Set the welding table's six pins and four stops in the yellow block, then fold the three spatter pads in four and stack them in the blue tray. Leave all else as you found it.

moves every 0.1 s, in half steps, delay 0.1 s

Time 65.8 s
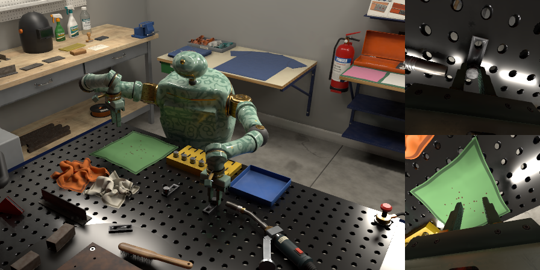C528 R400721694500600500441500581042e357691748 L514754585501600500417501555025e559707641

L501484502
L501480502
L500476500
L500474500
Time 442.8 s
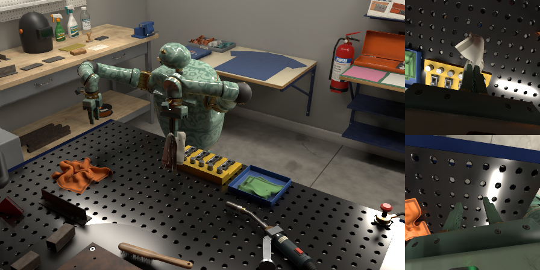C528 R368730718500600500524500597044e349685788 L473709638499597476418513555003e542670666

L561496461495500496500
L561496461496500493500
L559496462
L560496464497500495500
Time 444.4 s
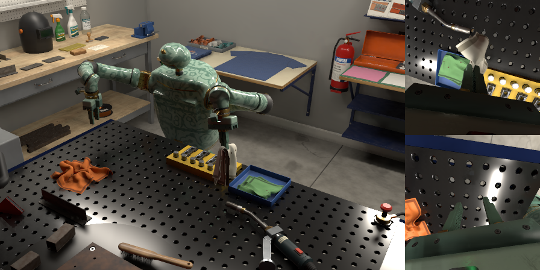C528 R368730718500600500524500597044e349685788 L526707609513595471420528554003e566684671

L573498494504496491500
L571498495504496491500
L571500495504498491500
L571500495504498491500
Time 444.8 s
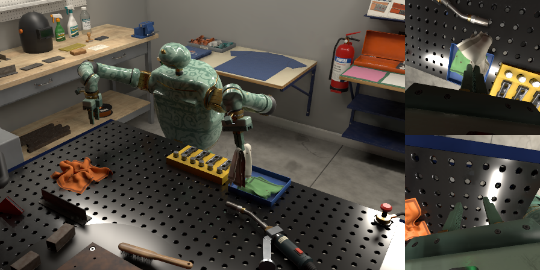C528 R368730718500600500524500597044e349685788 L541708608520595475421530553003e570686673

L571498495504496491500
L571498495504496491500
L571500495504496491500
L573500494504496491500
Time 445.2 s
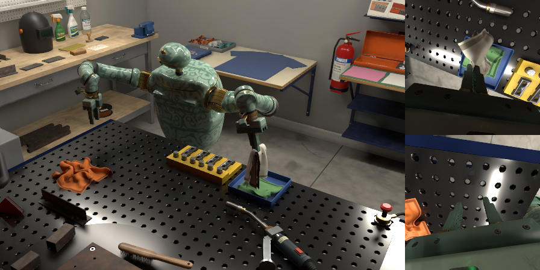C528 R368730718500600500524500597044e349685788 L556708606526594479421533552003e573688675

L572502492504496491500
L570506489504498491500
L565512484504498491500
L565516480505498492500
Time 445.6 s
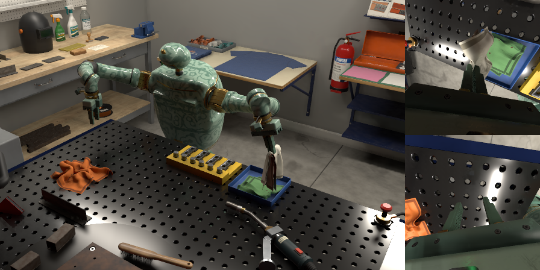C528 R368730718500600500524500597044e349685788 L572709604532593483422536552003e574690675

L563520476505496492500
L556522473504498495500
L552524474504498495500
L545522473502498496500
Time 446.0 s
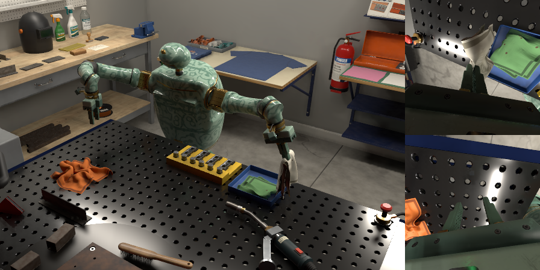C528 R368730718500600500524500597044e349685788 L585713600536593488423536552003e571691672

L534516480500498496500
L524510486500500496500
L512504493
hold
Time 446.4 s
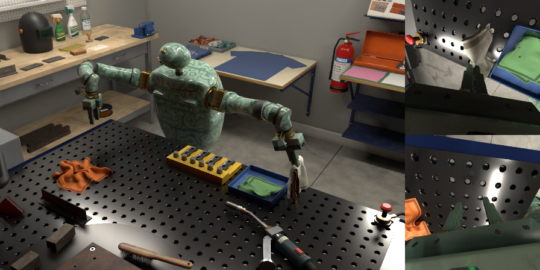C528 R368730718500600500524500597044e349685788 L593717596538592491423537552003e566690669

hold
L500498500
hold
hold
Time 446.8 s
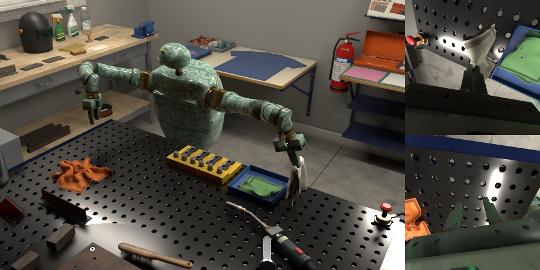C528 R368730718500600500524500597044e349685788 L594717595539592491423538552003e566690668

hold
hold
hold
hold
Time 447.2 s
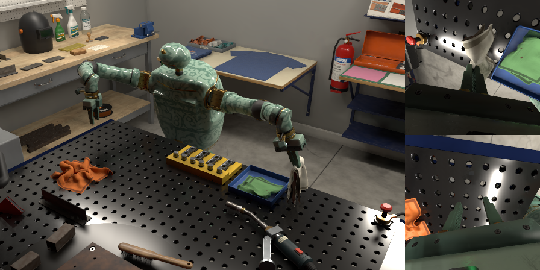C528 R368730718500600500524500597044e349685788 L594717595539592491423538552003e565690668

hold
hold
hold
hold
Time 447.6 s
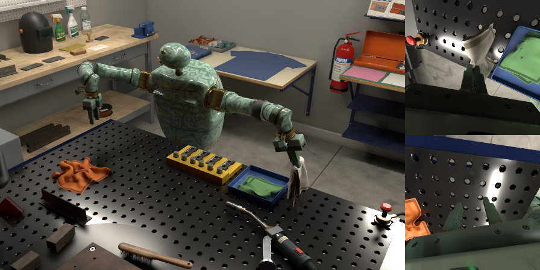C528 R368730718500600500524500597044e349685788 L594717595539592491423538552003e565690668

hold
hold
hold
hold
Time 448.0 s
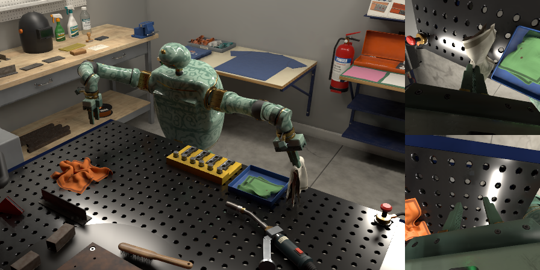C528 R368730718500600500524500597044e349685788 L594717595539592491423538552003e565690668

hold
hold
hold
hold
